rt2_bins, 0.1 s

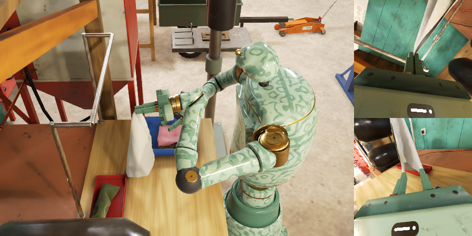R 439 -43 196, 69 72 -9, 72 -69 0, 33. L 535 110 419, 99 9 -15, -13 95 -29, 2. Base. Camera 403 1072 1235, 0 -75 -66, -100 1 0

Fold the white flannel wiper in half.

0 128 128 128 128 128 128 178 128 128 128 128 128 128 255 128 128 128
